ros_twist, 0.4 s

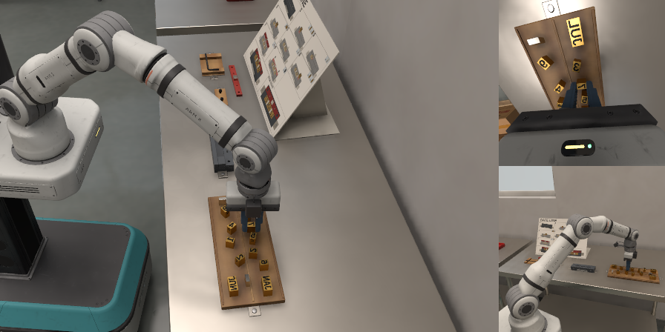R 646 -295 36, 0 0 -100, 100 10 0, 18. Base. Camera 663 -1052 955, -3 72 -70, 100 6 3

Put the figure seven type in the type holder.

twist: {linear: {x: 0.001, y: 0.000, z: 0.024}, angular: {x: 0.00, y: 0.00, z: 0.00}}
gripper: {position: 0.000}
cmd_vel: {linear: {x: 0.000, y: 0.000}, angular: {z: 0.000}}
